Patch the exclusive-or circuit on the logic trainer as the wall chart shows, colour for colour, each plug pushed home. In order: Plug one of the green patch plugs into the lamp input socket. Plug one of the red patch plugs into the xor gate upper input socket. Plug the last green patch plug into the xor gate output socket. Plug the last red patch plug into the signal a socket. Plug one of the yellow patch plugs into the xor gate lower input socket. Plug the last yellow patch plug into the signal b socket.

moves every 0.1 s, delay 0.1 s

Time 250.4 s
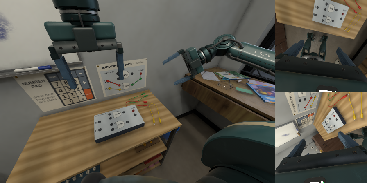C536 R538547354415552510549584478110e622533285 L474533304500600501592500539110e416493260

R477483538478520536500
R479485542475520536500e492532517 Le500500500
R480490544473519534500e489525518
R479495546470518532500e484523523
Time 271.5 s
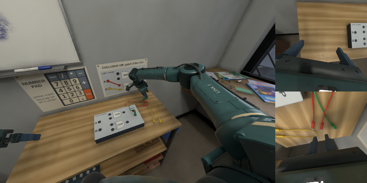C536 R520612388541589517461500592025e552543332 L393587293493587550599500513110e370539197

R500509506506500487500e472508497
R499509504503500493500
R499506502
hold
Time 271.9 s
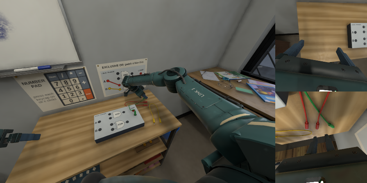C536 R520616391559577525461500592025e539547331 L393586293493587550599500513110e370539197

hold
hold
R500512496500499501500
R501523493499499503500
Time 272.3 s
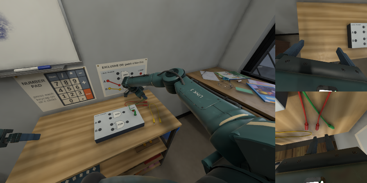C536 R520618391559577525460500592025e539548331 L393586293493587550599500513110e370539197

R501523495
R500518499
R499512500 L500500500
R499508500
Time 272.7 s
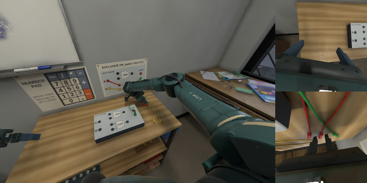C536 R520626389557578525460500592025e540551331 L393586293493587550599500513110e370539197

R500503500
hold
hold
R500501500500500500475
hold
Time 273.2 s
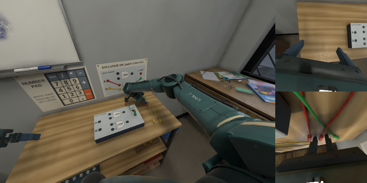C536 R520627389557578525460500592025e539553331 L393586293493587550599500513110e370539197

hold
hold
hold
R500501500
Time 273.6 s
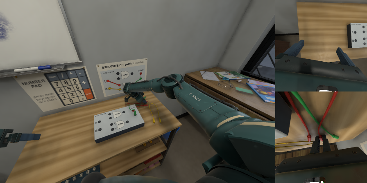C536 R520627389557578525460500592010e539553331 L393586293493587550599500513110e370539197

hold
hold
R500491500
R500481500
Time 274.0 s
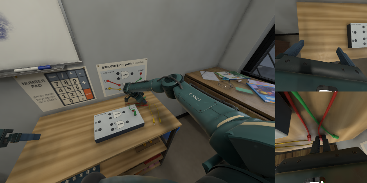C536 R520627389557578525460500592010e539553331 L393586293493587550599500513110e370539197

R500468500501500500500
R500460499501500502500e513473503 Le500499500
R500453499501501507500e522467502
R500450498501502511500e528466500
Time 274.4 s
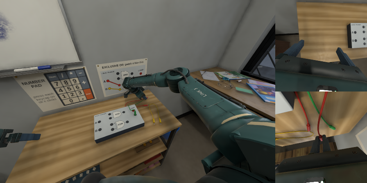C536 R519612389555579526460497592010e547541332 L393586293493587550599500513110e370539197

R498449497501503515500
R495449495501504519500
R493451491501504522500
R490455488501505524500
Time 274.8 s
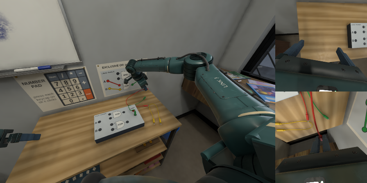C536 R518592388537589526465487593010e558531331 L393586293493587550599500513110e370539197

R485464484499505526500
R481473479498505526500e531494491
R478483475497506526500
R474492471496506526500
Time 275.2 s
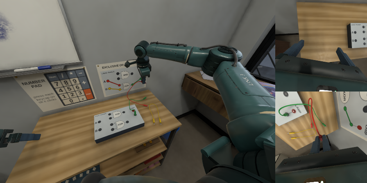C536 R510575379499597525482475595010e576527326 L393586293493587550599500513110e370539197

R469503466494505527500
R466511463493505526500
R465518461493504524500e518518495
R465522462493503523500e514519496
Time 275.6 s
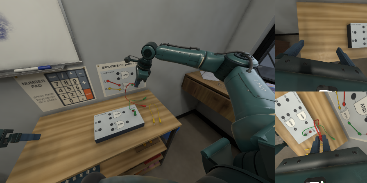C536 R498575366467592521498478597010e584532324 L393586293493587550599500513110e370539197

R466525463492503521500e509521498
R467528464492503519500e503521500
R469531466492502518500e501522501
R470533466492501517500
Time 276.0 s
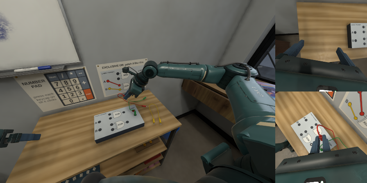C536 R481587349438578514510490599010e587543323 L393586293493587550599500513110e370539197

R471534467493501515500
R473535470495501511500
R478532475497500506500
R483526481499500503500
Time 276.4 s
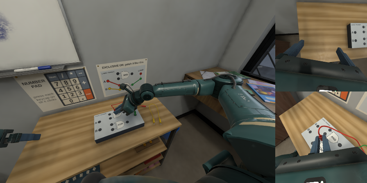C536 R469602336425565509513501599010e583554325 L393586293493587550599500513110e370539197

R489517488
R494510493
hold
hold
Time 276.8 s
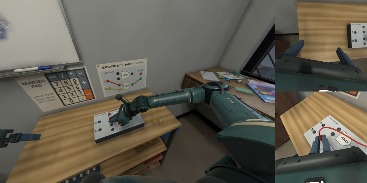C536 R465609331424564509513501599010e580559325 L393586293493587550599500513110e370539197

hold
hold
hold
hold
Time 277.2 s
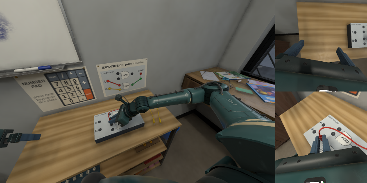C536 R465609331424564509513501599010e580559325 L393586293493587550599500513110e370539197

hold
hold
hold
hold
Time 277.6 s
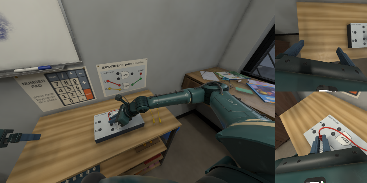C536 R465609331424564509513501599010e580559325 L393586293493587550599500513110e370539197

hold
hold
hold
hold
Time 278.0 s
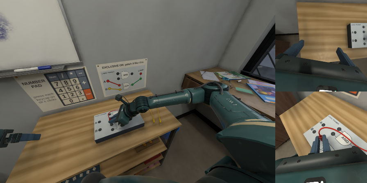C536 R465609331424564509513501599010e580559325 L393586293493587550599500513110e370539197

hold
R499503502
R499505504
R499505503
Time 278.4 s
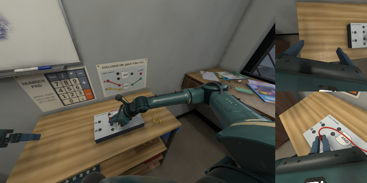C536 R465610332424564509513501599010e580559325 L393586293493587550599500513110e370539197

R499504501
R500505500
R500506500
R500508501500500501500
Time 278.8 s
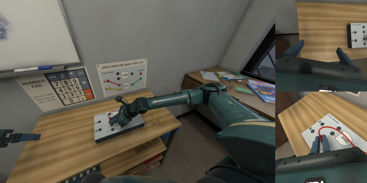C536 R465612333424564509513501599010e579560325 L393586293493587550599500513110e370539197

R500511500
R500515499
R500517500500500499500
R500518500
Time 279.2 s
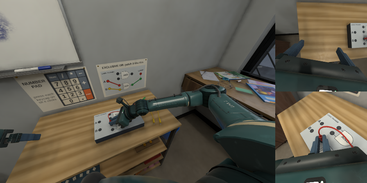C536 R464614333422562510513500599010e579562325 L393586293493586550599500513110e369540197

hold
R502511499
R502505499e496494503
R502503499
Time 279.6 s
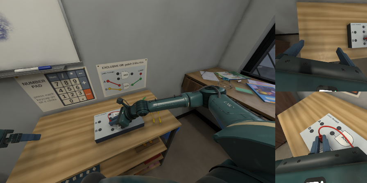C536 R464614333422562510513500599010e579562325 L393587293493587550599500513110e370539197

hold
R501503499
hold
R501502499
R501497499500500499500
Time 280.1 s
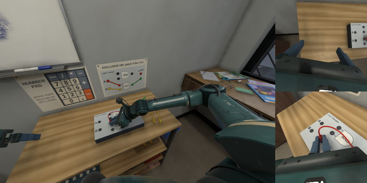C536 R464614333423563510513500599010e579561325 L393586293493587550599500513110e370539197

R501491500
R500488500
R500490500
R500495500
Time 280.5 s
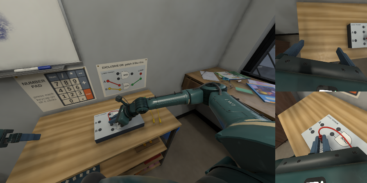C536 R464611333423563510513500599010e579560325 L393586293493587550599500513110e370539197

R500497500
hold
hold
hold
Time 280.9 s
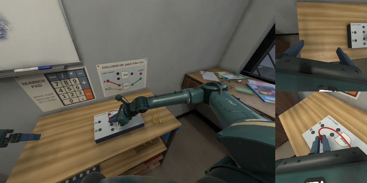C536 R464610333423563510513500599010e579559325 L393586293493587550599500513110e370539197

R500500500
hold
R500500500500500502500
R501502500501500505500
R501503500501500506500
R501503500
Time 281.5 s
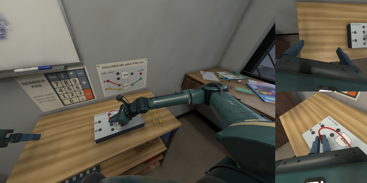C536 R465610333421561510513500599010e581560325 L393586293493587550599500513110e370539197

R500504501
R500506500
R500508500
R500509500
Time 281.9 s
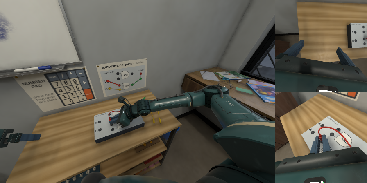C536 R465612333419558510513500599010e581563324 L393586293493587550599500513110e370539197

R499512500
R499517500
R500517500
R501517500
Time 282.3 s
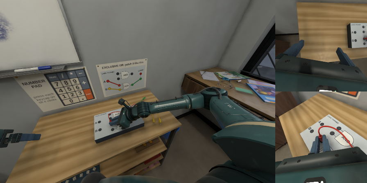C536 R464615333418557511512499599010e581565323 L393586293493586550599500513110e369539197

R501514500
R501506500
R501501500
hold
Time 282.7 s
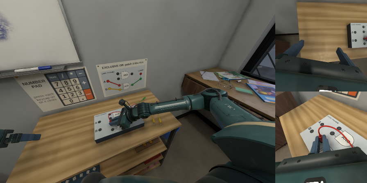C536 R464615333418556511512499599010e581565323 L393587293493587550599500513110e369539197

hold
hold
hold
R500494500500500500500
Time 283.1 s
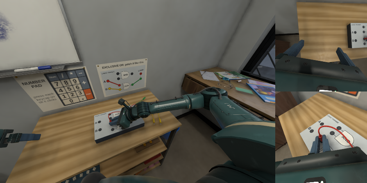C536 R464615333419558510513500599010e581565323 L393586293493587550599500513110e370539197

R500489500
R500486500
R500488500
R500494500
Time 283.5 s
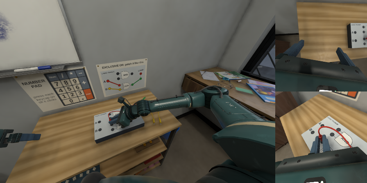C536 R465611333419558510513500599010e582562324 L393586293493587550599500513110e370539197

hold
R500499500
hold
hold
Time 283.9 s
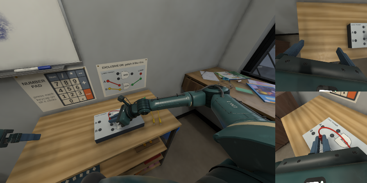C536 R465609333419558510513500599010e582562324 L393586293493587550599500513110e370539197

hold
R500502500500499502500
R500504500500499504500
R500504500500500503500
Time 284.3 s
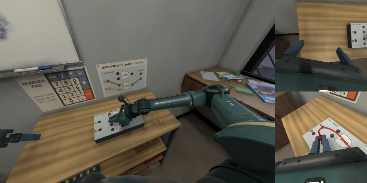C536 R465610333418556510512500599010e582563323 L393586293493587550599500513110e370539197

R500504500
R500505500
R500506500
R500509500
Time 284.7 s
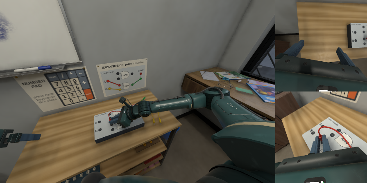C536 R465612333417554510512500599010e583564323 L393586293493587550599500513110e370539197

R499511500
R500517500
R500524500
R500519500
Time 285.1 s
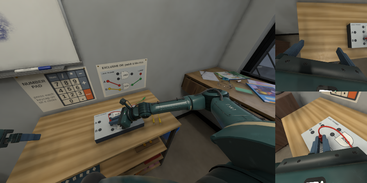C536 R464615333415552510512500599011e582567322 L393586293493587550599500513110e369539197

hold
R501510500
R501503500e497493504
R501501500e497492504
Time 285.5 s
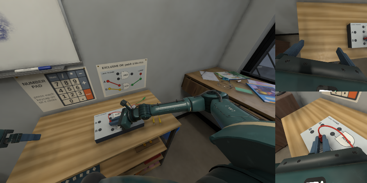C536 R464615333415552510512499599010e582567322 L393587293493587550599500513110e369540197

hold
hold
hold
R500495500500500500500
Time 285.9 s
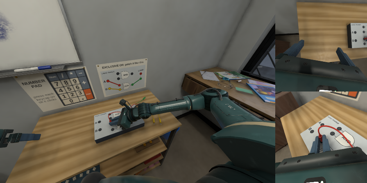C536 R464615333416554510512500599010e582565323 L393586293493587550599500513110e370539197

R500489500
R499486500501499501500
R500489500501499501500
R500494500
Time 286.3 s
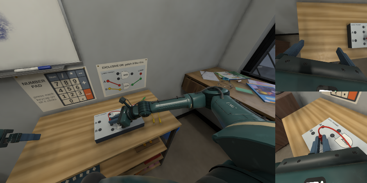C536 R464610333416553510511499599010e582563323 L393586293493587550599500513110e370539197

R500497500
hold
hold
hold
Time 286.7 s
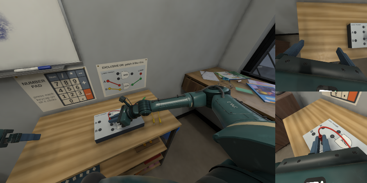C536 R464610333416553510511499599010e583562323 L393586293493587550599500513110e370539197

R500502500499500502500
R501503500499500504500
R501504500499500503500
R500504500
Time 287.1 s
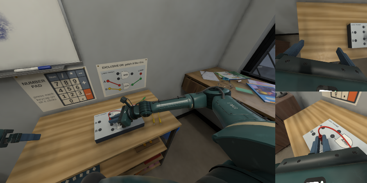C536 R465611333414551509511501599010e583563323 L393586293493587550599500513110e370539197

R499505500
R500506500
R500508500
R500511499
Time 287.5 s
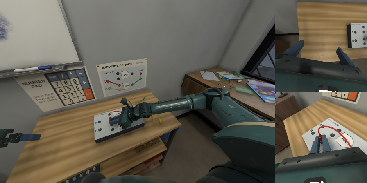C536 R464613333414550509511501599010e583565322 L393586293493587550599500513110e370539197

R499517500500500500500
R499523500
R499518500
hold
